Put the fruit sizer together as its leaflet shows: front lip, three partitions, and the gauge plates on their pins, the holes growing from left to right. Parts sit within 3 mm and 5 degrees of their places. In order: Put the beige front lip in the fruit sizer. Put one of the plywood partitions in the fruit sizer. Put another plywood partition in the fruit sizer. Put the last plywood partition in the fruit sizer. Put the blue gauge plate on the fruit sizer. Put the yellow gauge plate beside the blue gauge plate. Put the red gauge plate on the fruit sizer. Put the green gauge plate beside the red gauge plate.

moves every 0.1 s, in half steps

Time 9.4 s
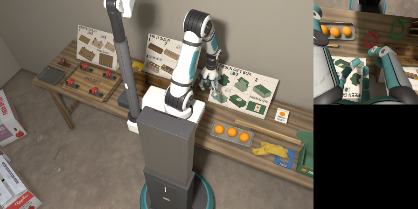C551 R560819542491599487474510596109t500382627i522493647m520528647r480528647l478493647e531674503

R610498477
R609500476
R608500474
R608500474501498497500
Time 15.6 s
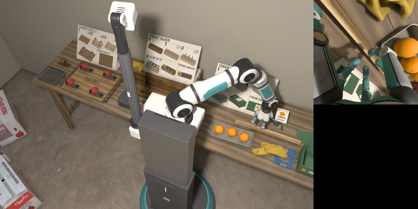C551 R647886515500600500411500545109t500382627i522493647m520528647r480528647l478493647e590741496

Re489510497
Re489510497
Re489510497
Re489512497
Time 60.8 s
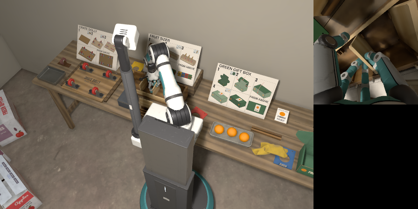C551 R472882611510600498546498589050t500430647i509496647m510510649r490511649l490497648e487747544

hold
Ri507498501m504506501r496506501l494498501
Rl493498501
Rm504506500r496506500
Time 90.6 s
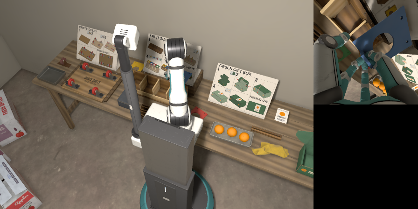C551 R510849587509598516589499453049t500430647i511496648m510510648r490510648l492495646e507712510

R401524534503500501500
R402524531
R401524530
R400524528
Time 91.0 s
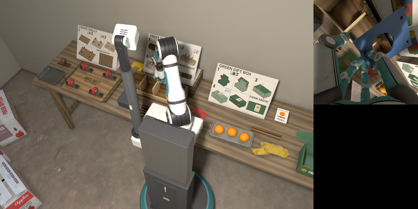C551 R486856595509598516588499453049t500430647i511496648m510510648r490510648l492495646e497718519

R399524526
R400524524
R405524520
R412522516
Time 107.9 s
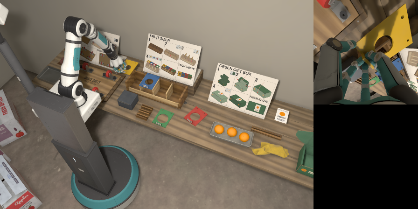C551 R409864635520597510588486455036t500451647i510496647m510511648r490510648l491496646e373719575

R563494410502502499500
R569500421502500499500
R560504440502500499500
R542506461
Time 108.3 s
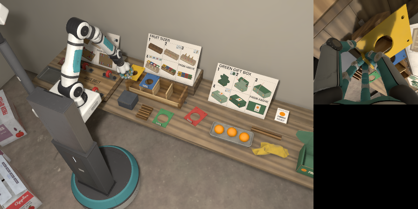C551 R423864618521597511588487454036t500451647i510496647m510511648r490510648l491496646e379716567

R521504480
R508498493
hold
hold
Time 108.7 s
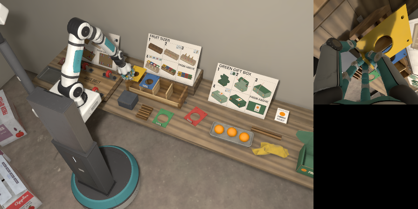C551 R425864616521597511588486454036t500451647i510496647m510511648r490510648l491496646e381716566

R501506502498500501500
R503512505496500505500
R503516505492498507500
R503514505494498506500
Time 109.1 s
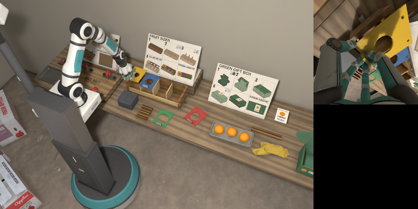C551 R426867617517598507589488455036t500451647i510496647m510511648r490510648l491496646e383719569

R501514502498500504500
R501514497
R501514497
R501512497
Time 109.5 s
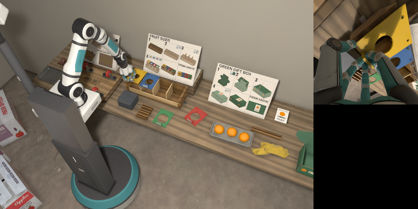C551 R426871618516598506589488455036t500451647i510496647m510511648r490510648l491496646e385721571

R499512498502500499500
R498514497503500498500
R500514496505500497500
R500512496505500497500
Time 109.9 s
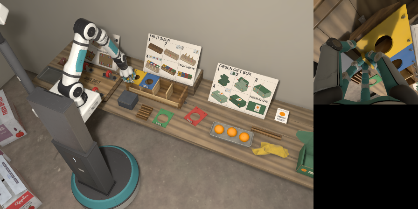C551 R426874618518598509588488455036t500451647i510496647m510511648r490510648l491496646e386722573

R501506497
hold
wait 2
Ri507498500m504506500r496506500l493498500
hold
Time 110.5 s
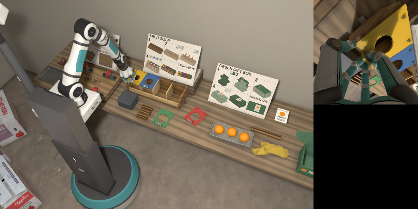C551 R426875618518598509589488455037t500451647i511496647m511511648r490511647l490496646e386723573

Rm504506500r496506500
Ri507497500m504506500r496506500l493497500
Ri507498500m504506500r496506500l493498500
Ri507498500m503506499r497506499l492498500
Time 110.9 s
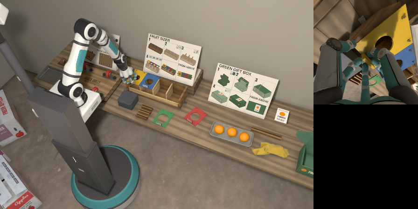C551 R426875618518598510588488455048t500451647i519494647m516518648r485518647l482494646e386723573

Rm503507499r497506499
Ri502499500m503507499r496507500l497499501
Rm504508500r495508501
Rm504506500r496506500
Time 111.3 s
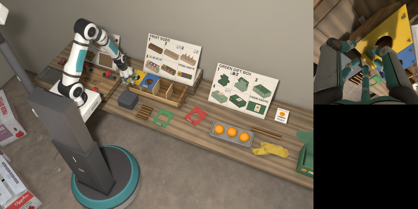C551 R426875618518598509589488455059t500451647i523493647m519526646r481526647l477492647e386723573

hold
Rr499502500
R499496498
R498482497
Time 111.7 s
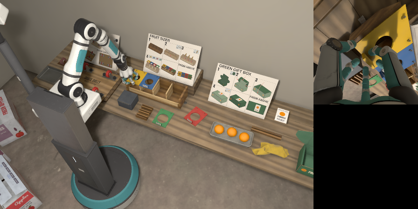C551 R426874618518598509589488455065t500451647i523492647m522530647r479529647l477492647e386723573

R500464496
R506450491
R515446482
R535456458501504502500
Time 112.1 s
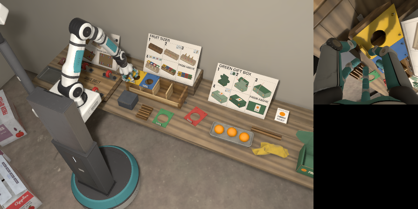C551 R428864615518598510588488455066t500451647i523492647m522530647r479530647l477492647e383717567

R558470434499506503500
R573486423499506503500
R577500423501506502500
R577510423501506502500
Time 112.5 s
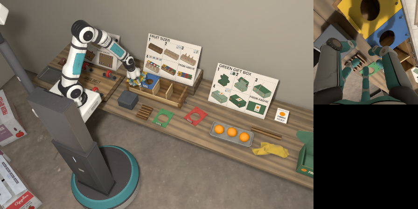C551 R443862599516598510586491451066t500451647i523492647m522530647r479530647l477492647e388716558

R578514424501508502500
R579518426499508503500
R578520429499506503500
R580522431500506500500
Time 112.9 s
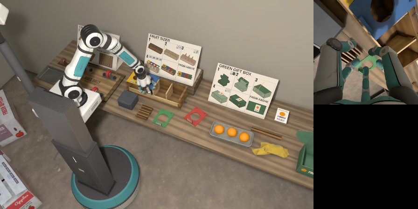C551 R461866584514599509584493446066t500451647i523492647m522530647r479530647l477492647e399720553

R581524432500508500500
R582524434501508502500
R583524436501508502500
R584526437501508502500
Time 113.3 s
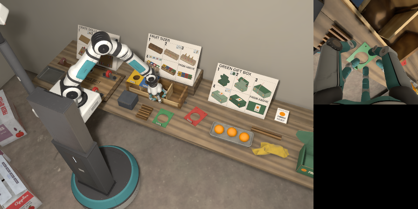C551 R477871571513599510581495442066t500451647i523492647m522530647r479530647l477492647e411727547

R582528438501508502500
R583528440500508500500
R584528442500508500500
R585530444501508502500
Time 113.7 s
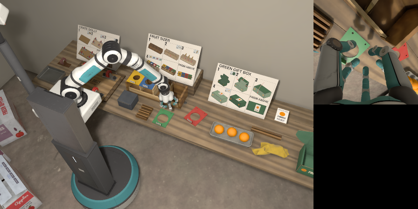C551 R498879557512599509577497437066t500451647i523492647m522530647r479530647l477492647e423739541

R584530446501508502500
R585530448501508502500
R587530450500508500500
R587530454502508499500
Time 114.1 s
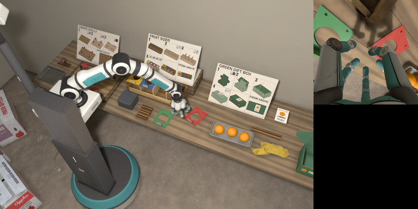C551 R515885547510599510574499433066t500451647i523492647m522530647r479530647l477492647e433755535

R583528459503508501500
R565522468500506500500
R545514477500504500500
R522504489
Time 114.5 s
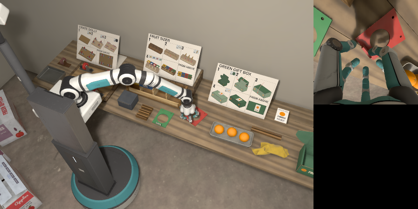C551 R530891540509599510571501429066t500451647i523492647m522530647r479530647l477492647e439772531

R504500495501502497500
hold
hold
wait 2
R497498502
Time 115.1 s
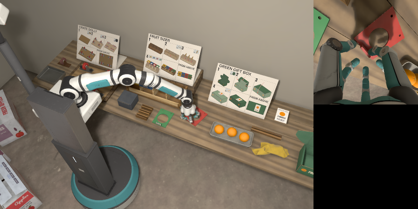C551 R531891540510599510570500429066t500451647i523492647m522530647r479530647l477492647e440772531

hold
hold
hold
R498512501
R499530503
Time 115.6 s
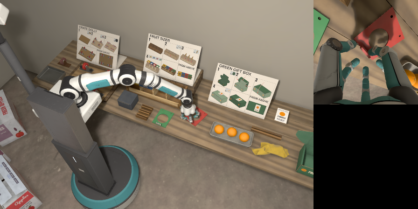C551 R531892540510599510570500429066t500451647i523492647m522530647r479530647l477492647e440773531

R499542503
R499542503500498500500
R498536501
R497526499
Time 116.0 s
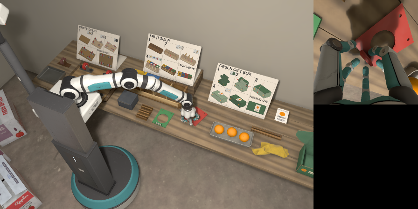C551 R531901541509599510571501429066t500451647i523492647m522530647r479530647l477492647e441782531

hold
R497500499
R497498499
hold
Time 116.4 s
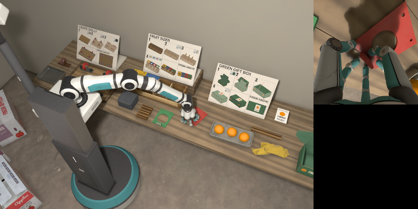C551 R531903541510599510571500429066t500451647i523492647m522530647r479530647l477492647e441783531

Ri493502500m495493500r505493500l507502500
Rm496494501r504494501
Ri493502500m496494501r504494501l507502500
Ri493502500m496494501r504494501l507502500
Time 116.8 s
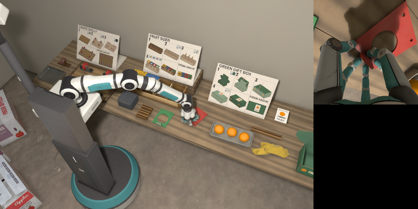C551 R531903541510599510571500429058t500451647i518494647m519525647r482525648l482494647e441783531

Ri492503499m496494501r504494501l508503499
Ri491503498m496494501r504494501l509503498
Ri490504496m496494501r504494501l510504496
Ri489504495m495494500r505493499l511504495
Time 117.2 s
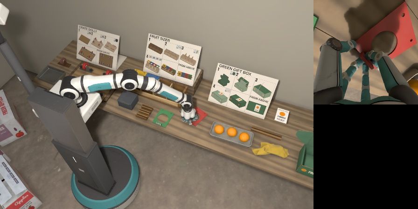C551 R531903541510599510571500429048t500451647i511497647m515519649r486519649l489497647e441783531

Ri488503493m494493498r506492497l512503493
Ri489502494m493491497r507491496l512501494
Rm493491496r507491496l511501494
Ri489502494m492491496r508492496
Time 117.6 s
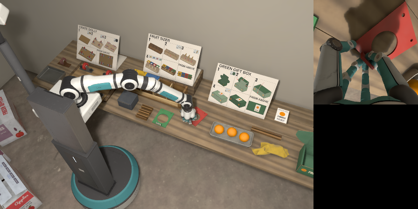C551 R531903541510599510571500429038t500451647i510498647m510513649r490512648l490497647e441783531

Rr508493496
R499494498i488503493m493494496r508495496
R499480498
R497460499
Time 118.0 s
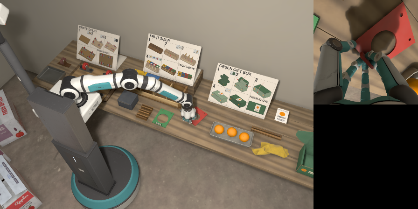C551 R531901541510599510571500429036t500451647i510496647m510511649r490511648l491496647e441782531

R493434504
R489414509500498500500
R482404516500494500500
R472404524502490499500
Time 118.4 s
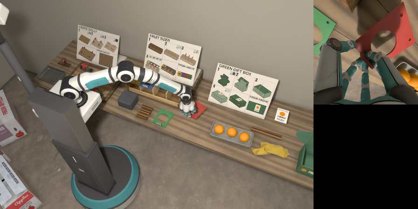C551 R529883544510599511573500431036t500451647i510496647m510511649r490511648l491496647e438767532

R462410537502488499500
R451420546502486499500
R441436557503484498500
R432450562503484498500
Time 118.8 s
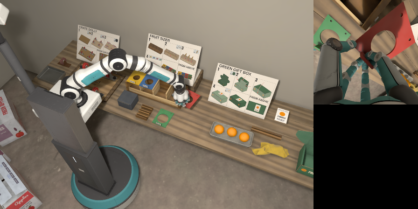C551 R518868555511599513580500440036t500451647i510496647m510511649r490511648l491496647e430748536

R426466566504484500500
R422478568504484500500
R422488568502486499500
R420494569502490499500
